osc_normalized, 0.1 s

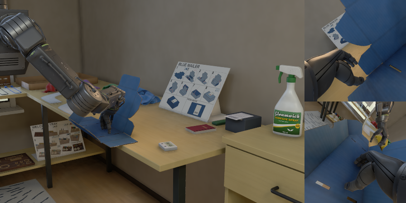R 459 -42 14, 1 0 -100, 11 99 1, 59, tips 13 2 104, 17 75 105, 3 74 105, -10 76 102, -24 77 91. L 533 185 42, 18 -22 -96, -95 20 -22, 40, tips 13 -13 105, 18 -65 105, 4 -66 105, -10 -66 102, -23 -68 92. Base. Camera -226 -1433 478, 55 81 -21, 83 -56 0

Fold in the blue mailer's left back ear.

[0.000, 0.000, 0.000, 0.000, 0.000, 0.000, -0.46, 0.000, 0.000, 0.000, 0.000, 0.000, 0.000, 0.000, 0.000, 0.000, 0.000, 0.000, 0.000, 0.000, 0.000, 0.000, -0.069, -0.013, 0.008, -0.008, -0.063, -0.002, 0.01, 0.000, 0.000, 0.000, 0.000, 0.000, 0.000, 0.000, 0.000, 0.000, 0.000, 0.000, 0.000, 0.000, 0.000, 0.000, 0.000, 0.000, 0.000]
